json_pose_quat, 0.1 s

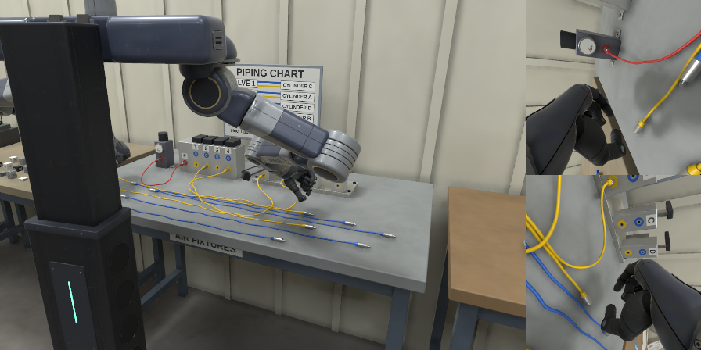R 398 -392 907, -8 -61 -79, 99 -16 2, 12, tips 17 28 107, 17 67 108, 6 43 74, -10 40 66, -21 39 59. L 550 394 906, 23 57 -79, -94 34 -3, 12, tips 17 -28 107, 17 -67 108, 6 -44 74, -10 -40 66, -22 -39 60. Base. Camera -701 -522 1366, 92 23 -33, 24 -97 0
{"right": {"position": [0.398, -0.392, 0.907], "rotation": [0.219, 0.723, 0.609, -0.243], "gripper": 0.012, "thumb": [0.017, 0.028, 0.107], "index": [0.017, 0.067, 0.108], "middle": [0.006, 0.043, 0.074], "ring": [-0.010, 0.040, 0.066], "little": [-0.021, 0.039, 0.059]}, "left": {"position": [0.550, 0.394, 0.906], "rotation": [0.275, -0.546, 0.772, 0.174], "gripper": 0.012, "thumb": [0.017, -0.028, 0.107], "index": [0.017, -0.067, 0.108], "middle": [0.006, -0.044, 0.074], "ring": [-0.010, -0.040, 0.066], "little": [-0.022, -0.039, 0.060]}, "base": [0.000, 0.000, 0.000]}

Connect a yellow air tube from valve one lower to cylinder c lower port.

{"right": {"position": [0.391, -0.394, 0.904], "rotation": [0.197, 0.743, 0.588, -0.251], "middle": [0.006, 0.044, 0.075], "little": [-0.022, 0.039, 0.059]}, "left": {"position": [0.546, 0.404, 0.904], "rotation": [0.258, -0.566, 0.760, 0.188], "gripper": 0.013, "thumb": [0.018, -0.028, 0.106], "index": [0.017, -0.066, 0.108], "middle": [0.006, -0.044, 0.075], "ring": [-0.010, -0.040, 0.065], "little": [-0.021, -0.039, 0.059]}}
